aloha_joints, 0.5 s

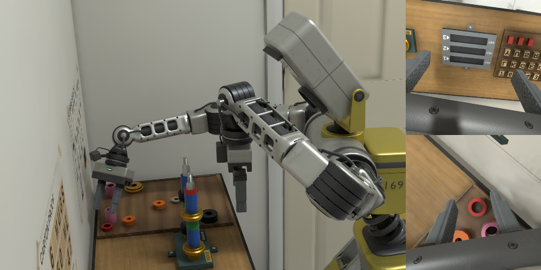R joints 86 25 -92 39 -63 63 -54, 668 -178 80, 28 48 -83, 87 -49 1, 45. L joints 146 59 -106 115 130 -107 58, 305 245 322, 0 0 -100, 0 100 0, 110. Torso joints 272. Base. Camera 363 1465 945, 1 -93 -37, -100 1 -5
[2.544, 1.030, -1.847, 2.011, 2.264, -1.873, 1.019, 1.00, 1.505, 0.432, -1.600, 0.676, -1.096, 1.103, -0.950, 0.41, 0.272, 0.000, 0.000, 0.000]

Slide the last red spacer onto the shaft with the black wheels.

[2.544, 1.031, -1.847, 2.011, 2.265, -1.873, 1.019, 1.00, 1.412, 0.401, -1.586, 0.613, -1.092, 1.045, -1.023, 0.41, 0.272, 0.000, 0.000, 0.000]
